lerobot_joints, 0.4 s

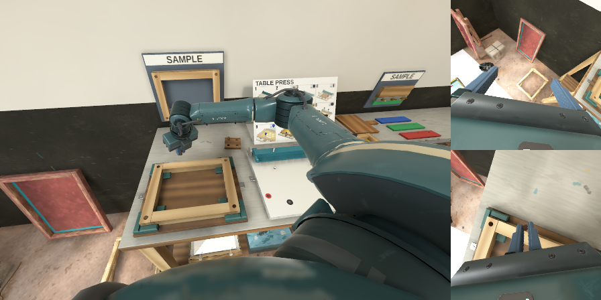R joints 82 41 -90 91 -113 70 51, 579 -194 88, 38 2 -92, 7 -100 0, 10. L joints -43 67 86 142 -100 89 28, 330 418 320, 75 11 -66, 8 -99 -9, 110. Torso joints 420. Base. Head -37 41. Camera 97 -51 505, 60 -45 -66, -60 -80 0
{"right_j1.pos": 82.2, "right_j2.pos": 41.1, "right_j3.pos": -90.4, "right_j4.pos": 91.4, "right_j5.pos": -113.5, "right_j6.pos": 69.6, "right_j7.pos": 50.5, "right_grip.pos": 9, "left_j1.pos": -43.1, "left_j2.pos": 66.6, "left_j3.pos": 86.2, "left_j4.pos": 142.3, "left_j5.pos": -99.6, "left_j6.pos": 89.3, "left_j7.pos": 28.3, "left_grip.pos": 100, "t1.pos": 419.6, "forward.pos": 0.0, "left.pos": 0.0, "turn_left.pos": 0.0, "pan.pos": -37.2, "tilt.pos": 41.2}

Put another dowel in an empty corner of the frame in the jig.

{"right_j1.pos": 83.4, "right_j2.pos": 30.9, "right_j3.pos": -92.1, "right_j4.pos": 87.7, "right_j5.pos": -112.7, "right_j6.pos": 68.9, "right_j7.pos": 49.4, "right_grip.pos": 0, "left_j1.pos": -42.9, "left_j2.pos": 67.0, "left_j3.pos": 86.6, "left_j4.pos": 142.1, "left_j5.pos": -99.2, "left_j6.pos": 89.7, "left_j7.pos": 28.4, "left_grip.pos": 100, "t1.pos": 416.8, "forward.pos": 0.0, "left.pos": -0.2, "turn_left.pos": 0.0, "pan.pos": -37.1, "tilt.pos": 41.2}
